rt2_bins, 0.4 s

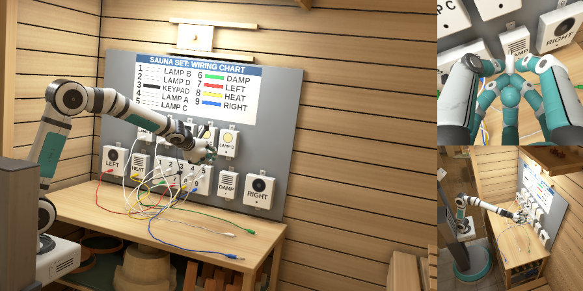R 689 -282 244, 83 -20 -52, -56 -32 -77, 18, tips 0 -24 147, 24 -8 147, 5 3 145, 13 -17 93, -5 -4 145. Base. Camera -893 -927 609, 92 35 -17, 37 -92 11

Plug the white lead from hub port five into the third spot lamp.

0 132 164 152 123 164 171 227 128 128 128 128 128 128 128 128 128 128 128 128 128 128 128 128 128 128
